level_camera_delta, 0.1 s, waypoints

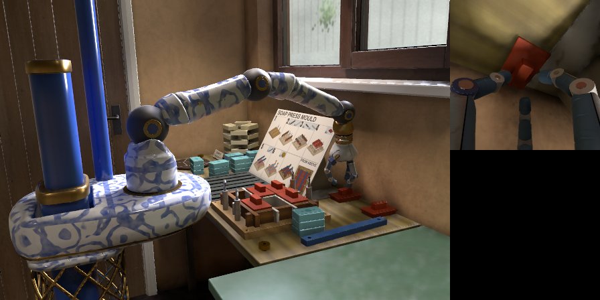R 397 414 1308, 8 98 19, -36 -15 92, 43, tips 0 -29 147, 25 14 147, -26 15 147. Base. Camera 468, -1 21 98, 100 4 0

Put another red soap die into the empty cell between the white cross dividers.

R501504504500500500501t500500500i500500500m500500500 B500499500
